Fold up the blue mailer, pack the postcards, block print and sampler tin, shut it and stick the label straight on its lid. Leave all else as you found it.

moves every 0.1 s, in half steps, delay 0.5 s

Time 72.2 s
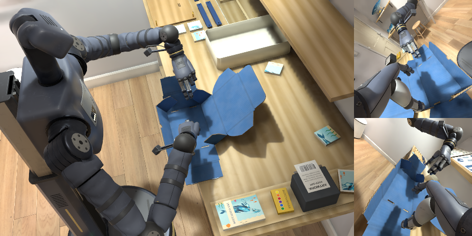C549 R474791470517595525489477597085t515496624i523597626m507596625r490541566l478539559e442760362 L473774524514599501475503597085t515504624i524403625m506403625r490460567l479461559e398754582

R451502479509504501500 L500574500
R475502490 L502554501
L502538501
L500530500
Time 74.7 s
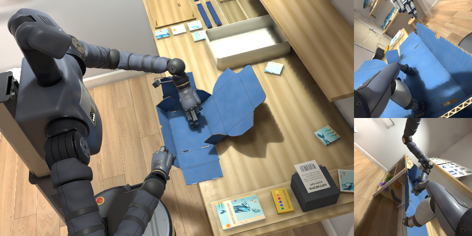C549 R450795450521589540494460591067t515506625i523588626m507587625r490541566l478539559e418743336 L475809520515599502475502597086t515504624i524404625m506403625r490460566l479462559e393765574

R524510500493500500500i500502500r500500501l500500501
R538502502496500502500
R548494505498498506500
R557486506497498510500
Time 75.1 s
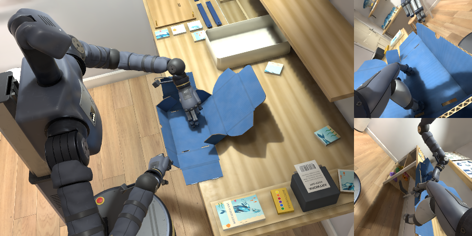C549 R448805448528594521491480598051t516516624i523582626m506580625r490541565l479539559e415751340 L475809520515599502475502597085t515504624i524403626m506403625r490460566l479462559e393765574

R556484511497500510500
R546486521497502510500
R540486534497500510500 Lt503495502
R537484544497500510500
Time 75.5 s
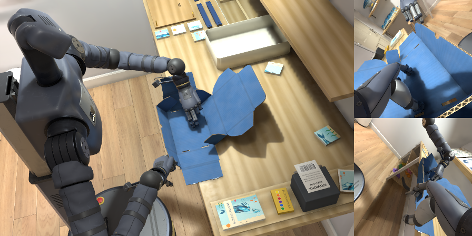C549 R453806448528595516491486599060t515509625i523584626m507584625r490540566l479539560e417755342 L475809520515599502475502597085t515503624i524403626m506403625r490460566l479462559e393765574

R531486552499500512500
R521492557499500512500 Lt502497500i501497499m500501500
R508498560497500510500m499501501 Lt501491501i500503500m500505500r500500499l500499499
R498502560499502509500 Lt501482501i499508501m500509500r500500497l501499498
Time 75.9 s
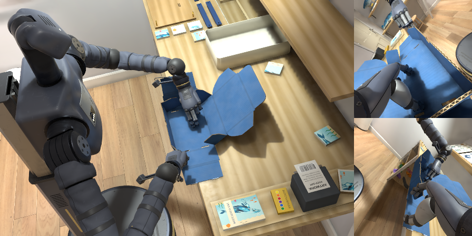C549 R463803451521597514491487599060t515509625i523584626m507584625r490540566l479539560e426756347 L475809520515599502475502597085t515503624i524403626m506403625r490460566l479462559e393765574

R488508558499502509500 Lt501478501i499510501m500509500l501499497
R477516552497500510500m500501500 Lt501483501i500508501m500503500r500500497
R473520545497500510500i501502500 Lt501488501i500506501m500497500r500500497l501500498
R473522535498500506500m500500499 Lt502493501i501504501m500495501r500500497l500500498
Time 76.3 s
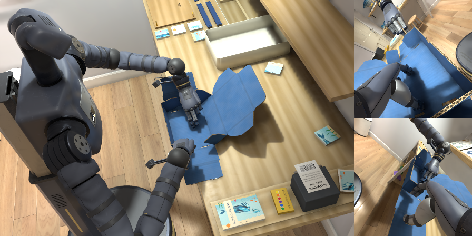C549 R468800462513598513492488599060t515509625i523584626m507584625r490540566l479539560e435762358 L475809520515599502475502597085t515503625i524404626m506404625r490460566l479461559e393765574

R487514515 Lt502496500i501503500m500495500r500500497l500500498
R511496491501500498500 Lt502498500i501501500r500499498l500499498
R531484473502500494500i500501499 Lt502499500m500497499l500499499
R536484460500500493500 Lt502500501m500498500r500499501l500500501
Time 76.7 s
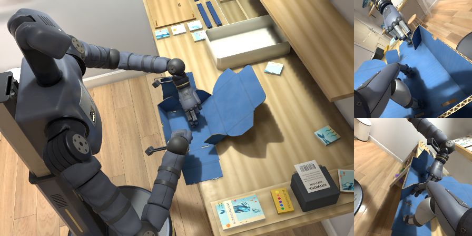C549 R463802474506599512493489599060t515509625i523583626m506585626r490540566l479539560e439768370 L475809520515599503475501597077t513500625i523404625m506412625r490460562l479460556e393765574

R531488451501500491500 Lr500499502l500501502
R525492441501500491500 Li500499500r500500503l500501503
R516498440501500491500i500499501 Lt501500500m500499500
R509502447502500494500 Lr500500502l501500502
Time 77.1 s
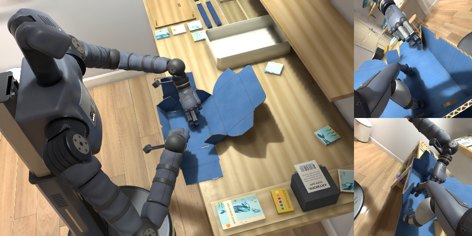C549 R462803475506599512494489599061t515509625i524585626m506585625r490540566l479539560e439770373 L475809520515599503475501597080t513501624i523404625m506406625r490460559l479460554e394766574

R505504466501500496500
R504502488 Lt502501500r500500501
R503502500 Lr500500501l500500501
hold
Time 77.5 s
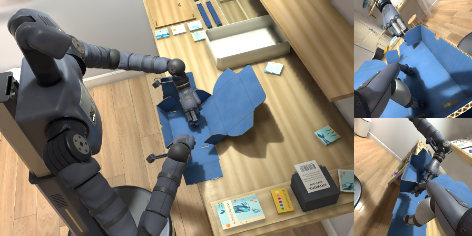C549 R468800463512598513493488599061t515509625i524585625m506585625r490540566l479539560e437764363 L475809519515599503475501597081t513501625i523405625m506405625r490459562l478460556e394766574

hold
hold
Lr500501501
R505504504
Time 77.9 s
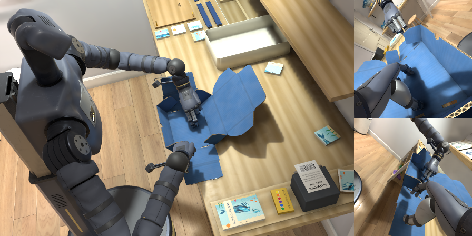C549 R468800457516598514492487599060t515509625i524584626m506585625r490540566l479539560e434760355 L475809519515599502475501597082t513501625i523405625m506404625r490459563l479460557e394766574

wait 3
R506482505501502506500t500491500i500509500m500509500
R510458507503506510500t500483500i500518500m500517500
R515440511504510515500t500481498i500517499m500520500
R518436513508514520500t500488498i500510498
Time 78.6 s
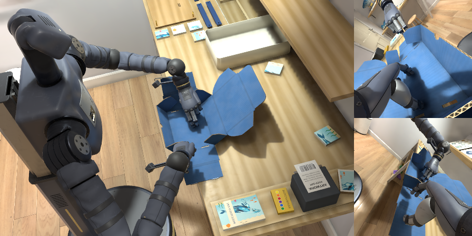C549 R468801457516598513492488599060t515509625i524584626m506585625r490540566l479539560e434760355 L475809519515599502475501597082t513501625i523405625m506404625r490460565l479460558e394766574

R518454516512516524500i500504499
R517478514514518525500
R515488513516518526500
R514492515517518527500i500503499
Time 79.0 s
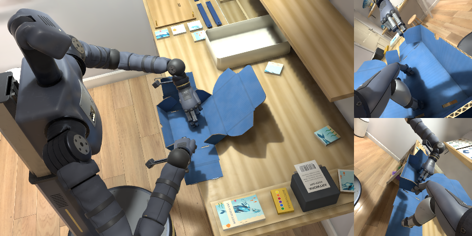C549 R469794458511598515496486599087t515496625i524599626m506597625r490540566l479539560e435759356 L475809519515599502475501597082t513501625i523405625m506404625r490460565l479460558e394766574

R514494515519520528500
R515494513516520529500
R515494513516520529500
R514494515517520527500
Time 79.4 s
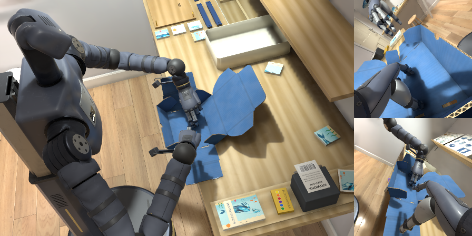C549 R471785461496597523512477597096t515488623i524603625m506607625r490540566l479539560e438758357 L475809519515599502475501597082t513501625i523405625m506404625r490460565l479460558e394766574

R514494515517518527500
R514494515517518527500
R512496514517520527500
R512496514519520528500
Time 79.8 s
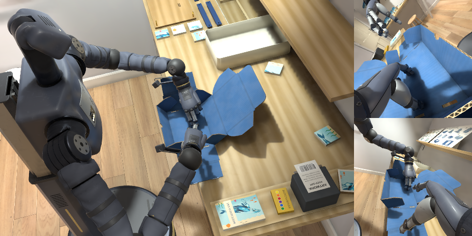C549 R473783464481591537531470590096t515488623i524606624m506607625r490540566l479539560e436761358 L475809519515599502475501597082t513501625i523405625m506404625r490460565l479460558e394766574

R514498515519520528500
R515502513517520527500
R518504513517518527500
R517506514517518527500
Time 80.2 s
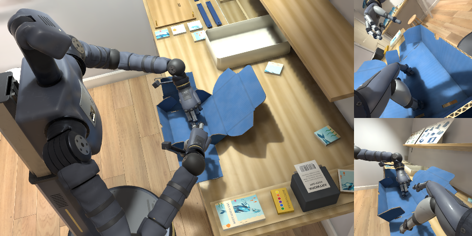C549 R475781467469579553550466580096t515488623i524606624m506607625r490540566l479539560e434764359 L475809519515599502475501597082t513501625i523405625m506404625r490460565l479460558e394766574

R519510514517520527500
R519510514517520527500
R518512513516520529500
R517512514517518527500
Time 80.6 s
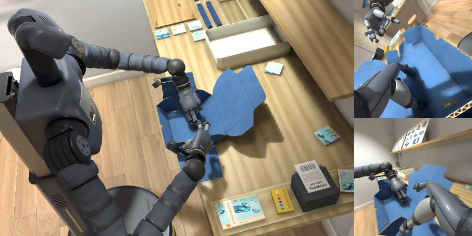C549 R477779470463564568568469566096t515488623i524606624m506607625r490540566l479539560e429768361 L475809519515599503475501597082t513501625i523405625m506404625r490460565l479460558e394766574

R518512513517518527500
R519512514517520527500
R517512514517520527500
R515510513516518526500
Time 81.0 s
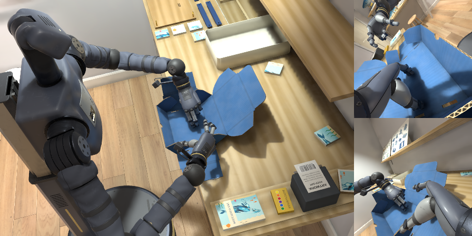C549 R480780473463546581583477551096t515488623i524606624m506607625r490540566l479539560e425772364 L475809519515599502475501597082t513501625i523405625m506404625r490460565l479460558e394766574

R513508512512514521500
R511508508508510516500
R506506505504506508500
R505504504
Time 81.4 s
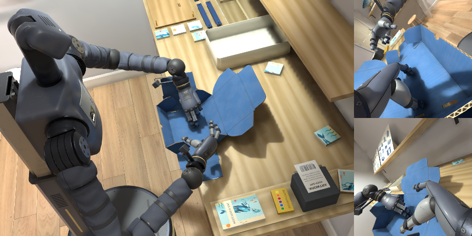C549 R483782476468527591593489536096t515488623i524606624m506607625r490540566l479539560e421776368 L475809519515599502475501597082t513501625i523405625m506404625r490460565l479460558e394766574

hold
hold
Rt500499500i500502499
Rt500494497i499508496m500504498r500499505l500499501
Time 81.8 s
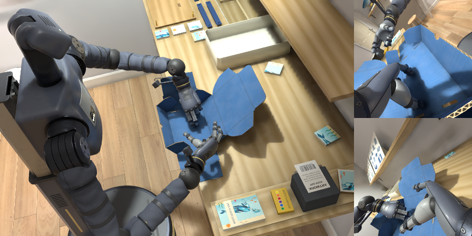C549 R485782478473514595596500527096t515488623i524606624m506607625r490540566l479539560e418779371 L475809519515599503475501597082t513501625i523405625m506404625r490460565l479460558e394766574

Rt500485492i498513493m499513493r498509529l501499514
Rt501480487i498520487m499515490r496544547l497520540
Rt499483487i498519485m498515488r496580534l492563538
Rt500490491i499512489m499511491r498575509l489583507
Rt499496496i500506493m499508493r500544492l493562483
Rt498499498r502519490l499527481
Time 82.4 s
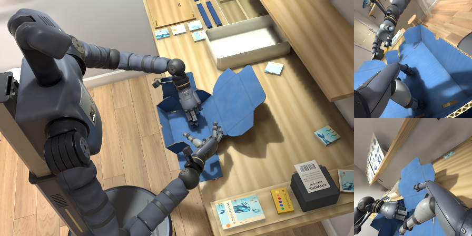C549 R485782478474514595596500526096t515483621i523608623m506609624r490539570l479538561e417779371 L475809519515599502475501597082t513501625i523405625m506404625r490460565l479460558e394766574

Rt499500499i500501499l501508492
R501510508t501500500r501504497
R500522520l500501499
R497528528t501500500
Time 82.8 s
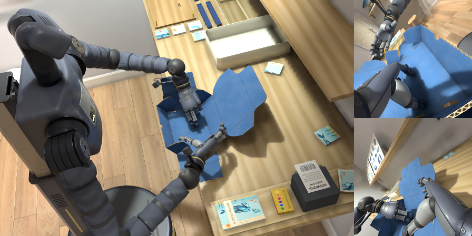C549 R485782478474514595596499526096t515464607i521628609m504627611r486619611l470610597e417779371 L475809519515599502475501597082t513501625i523405625m506404625r490460565l479460558e394766574

R496524529
R492518524
R488512513500498500500
R476506502500496500500
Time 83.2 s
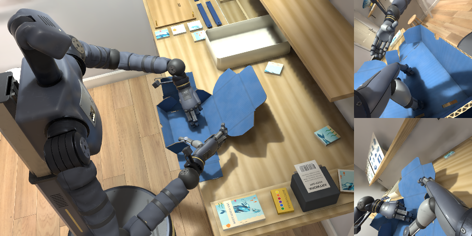C549 R485783479474514595596500526096t515464607i521630607m504630608r487631604l469625584e417780372 L475809519515599502475501597082t513501625i523405625m506404625r490460565l479460558e394766574

R465500494500494500500
R455504490500494500500
R452508488501494498500r499499501
R455516487501492496500
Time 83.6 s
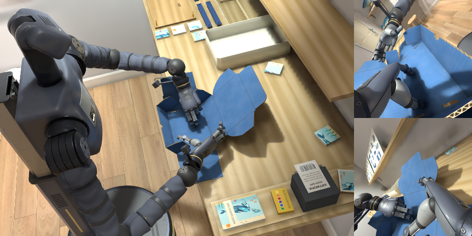C549 R483788485474514595596499527096t515464607i521630607m504630608r487631604l469625583e416782377 L475809519515599502475501597082t513501625i523405625m506404625r490460565l479460558e394766574

R465520490501492491500r498499502
R476522492502494487500r497498502
R484524498503498485500
R490524500504500484500r497498501
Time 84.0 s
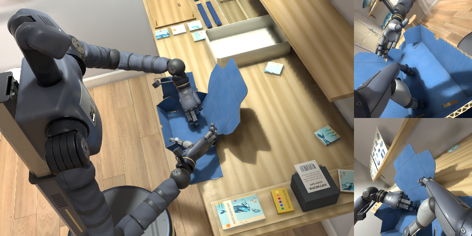C549 R474788483470514594595498530096t515464606i521630607m504630608r489632603l469625583e411782374 L475809519515599502475501597082t513501625i523405625m506404625r490460565l479460558e394766574

R496524502505500479500
R500522503505502479500r497499501
R504520505506506482500r497499501
R506514509504508488500
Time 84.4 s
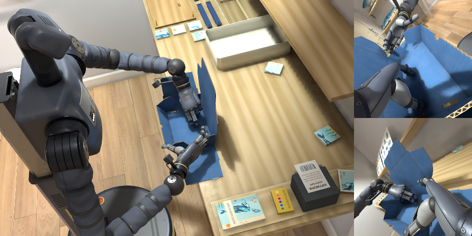C549 R466791480467516593593489535096t515464606i521630607m504630608r489631604l469625583e402783374 L475809519515599502475501597082t513501625i523405625m506404625r490460565l479460558e394766574

R511506513504510495500
R518500513503510502500r497499500
R525496510
R523494509499502504500
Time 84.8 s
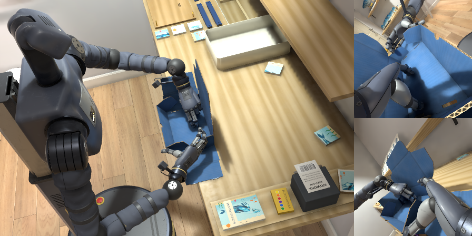C549 R465795480471517594590472532096t515464606i521630607m504630608r488631605l469625583e394786382 L475809519515599503475501597082t513501625i523405625m506404625r490460565l479460558e394766574

Rr497500500
hold
hold
L503502502500500500500
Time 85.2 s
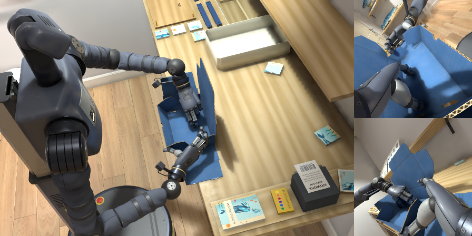C549 R467795482478516596591467526096t515464606i521630607m504630608r488630605l469625583e390788388 L475809519515599503475501597082t513501625i523405625m506404625r490460565l479460558e394766574

hold
R504502505
Rr497499501
hold
Rr497499502 L502500501
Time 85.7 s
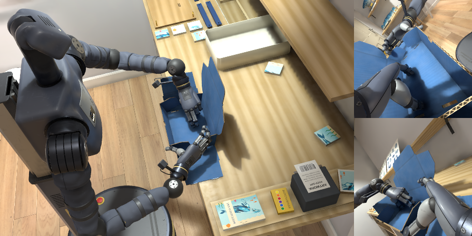C549 R469794482478516596591468526096t515464606i521630607m504630608r487631604l469625583e392788388 L475809519515599502475501597082t513501625i523405625m506404625r490460565l479460558e394766574

hold
hold
hold
R500504500t500503503i500496503m500497503r498495504l501497504 L497514500502500501500
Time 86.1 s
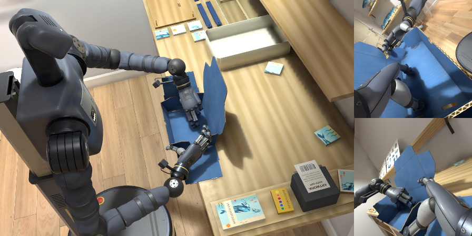C549 R470794483479516596591468526096t515464606i521630607m504630608r488631604l469625583e393788388 L475809519515599503475501597083t515502625i523404625m506404625r490460565l479460558e394766574

R500506500501500506500t500510509i500488510m500489510r500487510l503490510 L495526504500500503500t500502499i501498500m500498500l500500501
Rt500510509i500498501m500499500r500494505l501496505 L495528504t500506499i501494500m500493500r500500501
R503508502t500503501 Lt501509499i501492500m500491500
R504510505t501505503i500499500m500500499r498496503l500498502 Lt502509499m500493500
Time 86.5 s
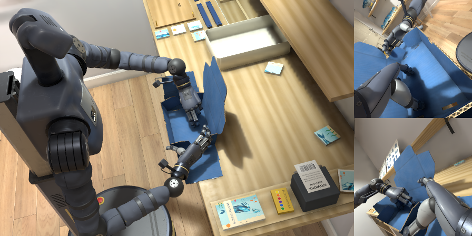C549 R470794483479516596591468525096t515464606i521630607m504630608r488632604l469625583e392788388 L475809520515599503475501597084t515503625i523404625m506404625r490460565l479460558e394765574

R504512505 Lt502506499i502491498m500496500
R503512502 L499522504t503504499i502494498
R505512504 Lt503504499i502493498
R505514504 Lm500497500
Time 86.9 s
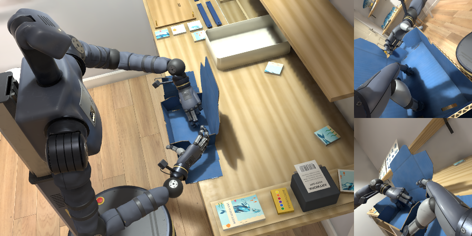C549 R469795482479515596592469525096t514469612i521622613m504624614r489624611l471618591e392788388 L475809520515599502475502597086t514504624i522404625m506401625r490460565l479461559e393765574

R505514504t498503501 L499518504t504505499m500496501
R505514504 L499504504t505505499i500501500
L499480504m500495501
R504512501 L497444500i499500500
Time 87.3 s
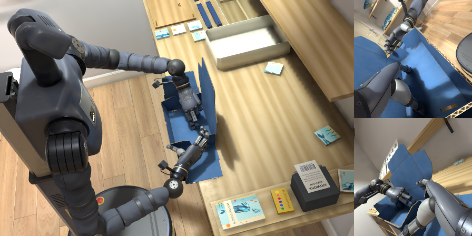C549 R469795482478515596591468525096t517471613i521622613m504624613r492622613l471616593e392788389 L475810519515599501475502597096t513511623i523395625m506396625r490460566l479461559e393766574

L494412501500500500500t499498501m500501500
Rt500501501 L490400500498502499500t497497501i500497499
R503508500 L489400502497502500500m500502500
Rt500501501i500499501m499499501 L489410505497500500500
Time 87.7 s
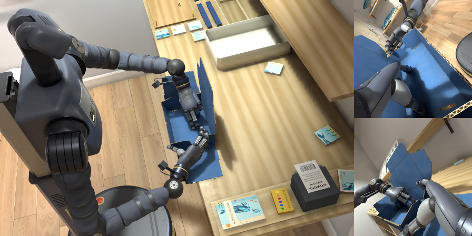C549 R469796483479515596591468525096t517472613i521621613m505624613r493621613l471616593e392788389 L475809520515599502475502597096t515514622i524394624m506394625r490460566l479461559e393765574

Rt500503501i500498501m499498501r494497502l500499501 L489424512496500499500
Rt500505503i500497502m499497502 L486442527493500500500t500499500
Rt500506503i500496502m499496502r494496503l500498502 L485458546493498500500
Rt500507503i500496502m499496502 L481476565491498499500
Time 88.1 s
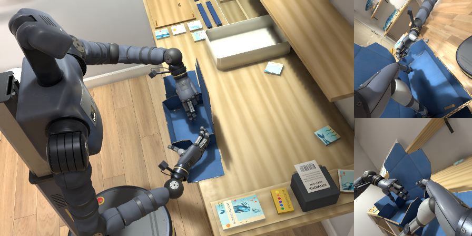C549 R469797483479515596591468525096t515474615i521621613m505624613r493622613l471616593e392788390 L473793520515599502476502597096t517514623i523395625m506392626r490460566l479461559e395761578

Rt500508503i500496502m499496502r494496503l500498502 L478490578490498497500
Rt500507503i500497502 L475496590487496498500
Rt500507503i500497502m499497502r494495503 L473496599487496498500
Rt500508503i500497502m499497502l500498501 L472498603485496497500e433470518
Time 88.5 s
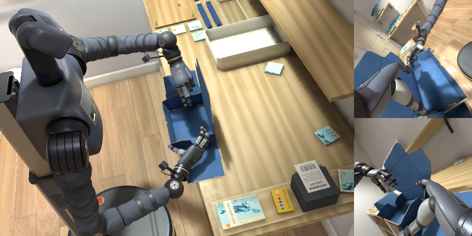C549 R469797483479515597591468525096t515476616i521619615m505623614r493621613l471616594e392788390 L470776523515599498476505597096t515513623i524394624m506393626r490460566l479461559e395754583

Rt500509503i500496502m499496502r494494503 L472502601484496496500
Rt500510503i500495502m499495502r494494504l500498501 L473514586478494496500
Rt500510502i500495502m499495502r494493504l500498501 L475526573471492496500
Rt501505501i500498501m499497502l500498502 L477534562468492497500
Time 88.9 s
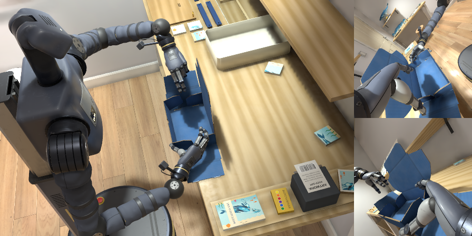C549 R470797483479515597591468525096t515482619i521615617m505619616r493620614l471614596e392788390 L465772539517598491474514596096t515512623i524394624m506393626r490460566l479461559e381747590

Rt500498500i500502500m499499501r494492504 L479534554469492495500
Rt500495499i500504499m499500501l500498502 L485528538475492497500
Rt500494498r494491505 L490520525484494498500
Rm499500501l500498502 L496510512493498500500
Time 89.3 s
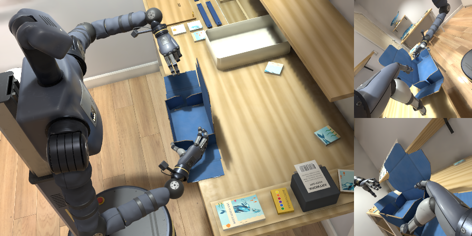C549 R470797483479516597591467525096t515489621i521610620m505616618r493619614l471611597e392789390 L458772559521595478471528592096t515512623i524394624m506393626r490460566l479461559e367743593

Rt500497499i500501500
Rt500497499i500501500
Rt500497499i500501500
Ri500501500m499501500
